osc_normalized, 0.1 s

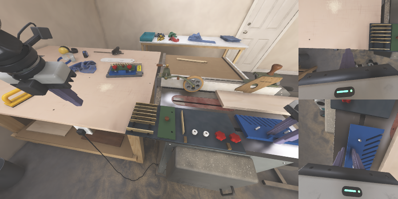R 352 -553 951, 0 0 -100, 99 -16 0, 30. L 408 260 1113, 31 0 -95, 0 -100 0, 0. Base. Head 0 44. Camera 152 0 1372, 72 0 -69, 0 -100 0

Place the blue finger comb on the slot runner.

[0.003, -0.004, 0.002, 0.000, 0.000, 0.000, 0.54, 0.000, 0.000, 0.000, 0.000, 0.000, 0.000, 0.99, 0.000, 0.000, 0.000, 0.000, 0.000]
